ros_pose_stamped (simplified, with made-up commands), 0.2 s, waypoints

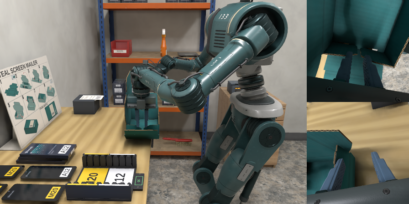R 451 -168 901, 68 26 -69, 19 -96 -18, 52. L 426 98 846, 0 1 -100, -100 0 0, 22. Base. Camera 364 1082 1252, 1 -95 -30, -100 -2 0
right_pose: {position: {x: 0.4515, y: -0.1681, z: 0.9007}, orientation: {x: -0.917, y: -0.052, z: -0.375, w: 0.122}}
right_gripper: {position: 0.0517}
left_pose: {position: {x: 0.4257, y: 0.0982, z: 0.8463}, orientation: {x: -0.705, y: 0.709, z: 0.002, w: 0.004}}
left_gripper: {position: 0.0219}
base: {forward: 0.0000, left: 0.0000, turn_left: 0.000}

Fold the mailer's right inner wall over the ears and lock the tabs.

right_pose: {position: {x: 0.4524, y: -0.1680, z: 0.8999}, orientation: {x: -0.918, y: -0.052, z: -0.375, w: 0.122}}
right_gripper: {position: 0.0518}
left_pose: {position: {x: 0.4245, y: 0.0984, z: 0.8362}, orientation: {x: -0.707, y: 0.708, z: 0.009, w: 0.001}}
left_gripper: {position: 0.0239}
